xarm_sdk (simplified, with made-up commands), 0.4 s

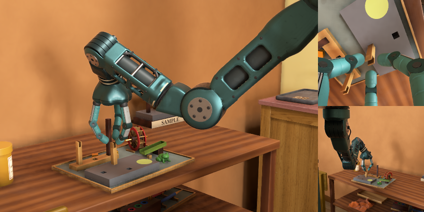R 478 293 99, 4 -1 -100, -78 62 -4, 23, tips 0 -20 152, 17 10 151, -17 10 152. Camera -563 690 412, 87 -44 -21, -45 -89 0
arm.set_servo_cartesian([477.9, 292.8, 98.7, -178.0, 1.1, -128.3])
arm.set_gripper_position(131)
arm.move_thumb(0.0, -20.2, 151.6)
arm.move_index(17.1, 9.8, 151.2)
arm.move_middle(-16.5, 9.5, 151.6)

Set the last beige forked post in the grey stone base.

arm.set_servo_cartesian([516.5, 332.9, 120.6, -179.4, 0.6, -114.1])
arm.set_gripper_position(147)
arm.move_thumb(0.0, -21.2, 152.6)
arm.move_index(18.1, 10.9, 152.2)
arm.move_middle(-18.5, 10.5, 152.6)
